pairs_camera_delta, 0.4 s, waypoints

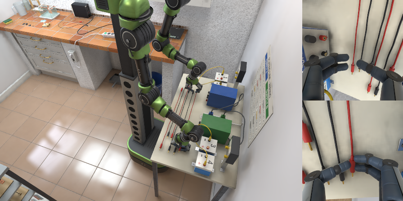R 191 315 1281, 4 65 76, 94 23 -25, 5, tips 0 -12 127, 12 11 129, -12 10 129. L 338 -69 1517, 31 70 65, -88 -4 47, 16, tips 0 17 130, 12 -16 131, -12 -16 131. Base. Camera 1180, -4 -65 -76

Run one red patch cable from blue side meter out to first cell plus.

R: position x=-2 y=-3 z=-9 rotation rx=-1.3 ry=+4.3 rz=-0.2 grip=-5 thumb thumb_x=+0 thumb_y=+14 thumb_z=-9 index index_x=+0 index_y=-12 index_z=-6 middle middle_x=+0 middle_y=-12 middle_z=-6 | L: position x=+0 y=+2 z=+1 rotation rx=+0.3 ry=-0.5 rz=+0.5 grip=-1 thumb thumb_x=+0 thumb_y=+1 thumb_z=+0 index index_x=+0 index_y=+0 index_z=+0 middle middle_x=+0 middle_y=+0 middle_z=+0 | base forward=+0 left=+0 turn_left=+0.0
